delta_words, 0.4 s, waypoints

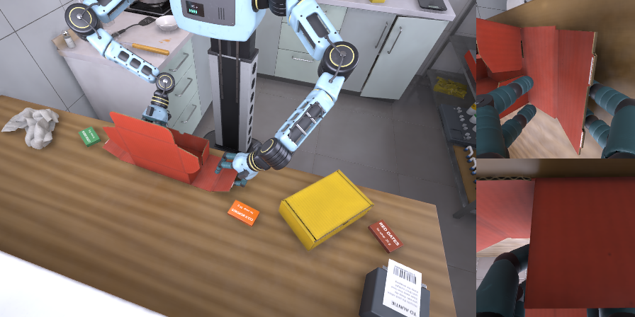R -317 682 604, -28 61 -74, 93 0 -36, 0, tips 17 -4 130, 19 8 130, -19 6 130, -19 -3 128. L -28 692 479, -61 76 24, 70 65 -28, 47, tips 19 31 131, 19 -32 131, -19 -31 131, -19 31 131. Base. Camera 730, 1 79 62, 100 -1 0

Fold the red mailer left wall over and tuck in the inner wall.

R left 2 down 7 near 1 tipleft 1 open 1t501526482i500463472m500463470r500534472 L left 44 up 75 away 16 tipaway 2 tipleft 3 close 1t500500500i500500500m500500500r500500500 B500500500
